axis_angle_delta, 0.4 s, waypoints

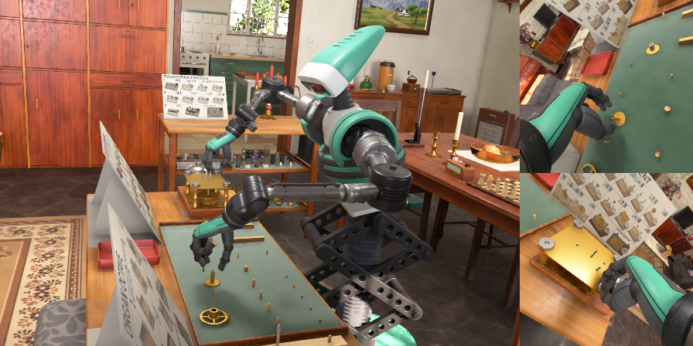R 491 -110 112, 0 0 -100, 96 28 0, 15, tips 9 31 123, 24 61 125, 4 60 125, -11 43 56, -22 42 51. L 528 503 64, 0 0 -100, -81 58 0, 30, tips 15 -24 124, 24 -69 125, 6 -69 125, -10 -40 66, -22 -39 60. Base. Camera 602 1579 595, -15 -95 -27, -99 13 8

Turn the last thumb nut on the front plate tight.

right position: -0.3 0.5 0.0; rotation: 0.03 0.08 1.00 6.0; gripper: 1.9; thumb: -0.2 -0.2 0.0; index: 0.0 0.1 0.0; middle: -0.5 0.4 -0.1; ring: 0.0 0.0 0.0; little: 0.0 0.0 0.0
left position: 0.0 0.1 -0.1; rotation: -0.93 -0.36 0.00 0.1; gripper: 3.0; thumb: 0.0 0.0 0.0; index: -0.1 0.0 0.0; middle: 0.0 0.1 0.0; ring: 0.0 0.0 0.0; little: 0.0 0.0 0.0
base: 0.0 0.0 0.1
